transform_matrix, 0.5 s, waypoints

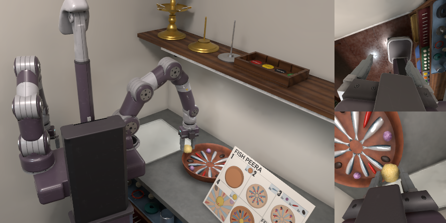R 96 -541 88, 1 1 -100, 13 99 1, 50. L 293 128 137, -1 0 -100, -26 -97 0, 94. Base. Camera -1173 247 1118, 78 -40 -48, -45 -89 3
right matrix: -0.992 0.127 0.008 0.096 0.127 0.992 0.012 -0.541 -0.006 0.013 -1.000 0.088; gripper: 0.050
left matrix: 0.965 -0.262 -0.006 0.293 -0.262 -0.965 -0.002 0.128 -0.006 0.003 -1.000 0.137; gripper: 0.094
base: 0.000 0.000 0.000

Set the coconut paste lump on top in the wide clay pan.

right matrix: -0.992 0.126 0.003 0.011 0.126 0.992 -0.002 -0.622 -0.003 -0.002 -1.000 0.078
left matrix: 0.965 -0.262 -0.006 0.292 -0.262 -0.965 -0.001 0.128 -0.006 0.002 -1.000 0.137
